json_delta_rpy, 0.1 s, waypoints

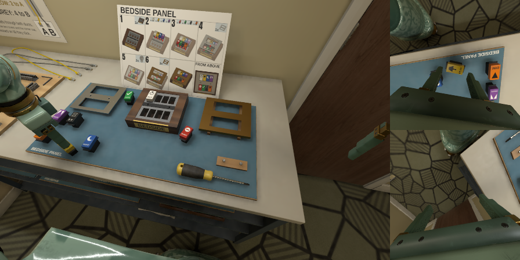R 378 -329 164, 0 1 -100, 40 92 1, 110. L 347 453 81, -1 -1 -100, 39 92 -2, 58. Base. Head 12 52. Camera 157 16 473, 60 13 -79, 21 -98 0

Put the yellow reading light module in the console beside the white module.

{"right": {"position": {"x": 0.3, "y": 0.3, "z": 0.5}}, "left": {"position": {"x": 1.0, "y": -0.9, "z": -30.8}, "rotation": {"roll": -0.3, "pitch": 0.2, "yaw": 0.4}}, "base": {"forward": 0.3, "left": -0.1, "turn_left": 0.0}, "head": {"pan": -0.3, "tilt": 0.0}}
